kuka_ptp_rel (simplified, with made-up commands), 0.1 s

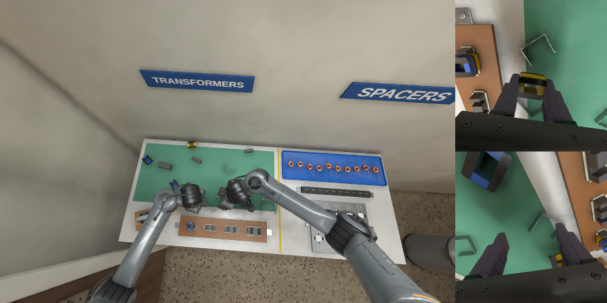R joints 25 18 -64 86 -59 -48 54, 330 14 872, 2 25 -97, -93 37 7, 72. L joints -7 10 -20 95 -55 -81 -30, 313 126 858, 1 0 -100, 96 -27 1, 36. Torso joints 627. Base. Head 0 69. Camera 216 0 1734, 36 0 -93, 0 -100 0

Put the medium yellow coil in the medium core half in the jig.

R: PTP_REL {A1 0.29, A2 1.55, A3 1.38, A4 -0.60, A5 0.20, A6 0.69, A7 0.27}
L: PTP_REL {A1 -1.69, A2 0.55, A3 -1.87, A4 1.95, A5 1.60, A6 -0.56, A7 2.11}
L: GRIP(31.3)
